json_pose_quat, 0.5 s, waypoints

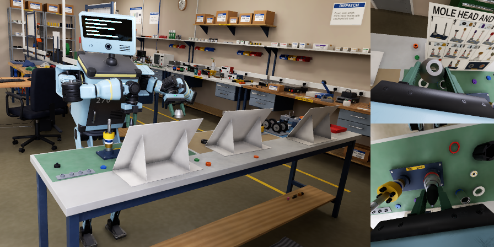R 427 -16 982, 1 0 -100, -10 99 0, 28. L 570 199 1062, 67 -11 -74, -15 -99 0, 57. Base. Camera 1902 -775 1438, -77 59 -25, 59 80 9
{"right": {"position": [0.427, -0.016, 0.982], "rotation": [0.004, -0.050, 0.999, 0.002], "gripper": 0.028}, "left": {"position": [0.570, 0.199, 1.062], "rotation": [0.029, 0.929, -0.071, 0.361], "gripper": 0.057}, "base": [0.000, 0.000, 0.000]}

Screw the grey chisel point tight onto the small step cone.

{"right": {"position": [0.428, -0.018, 0.982], "rotation": [0.002, 0.475, 0.880, 0.003], "gripper": 0.000}, "left": {"position": [0.570, 0.199, 1.063], "rotation": [0.029, 0.929, -0.071, 0.362], "gripper": 0.047}}
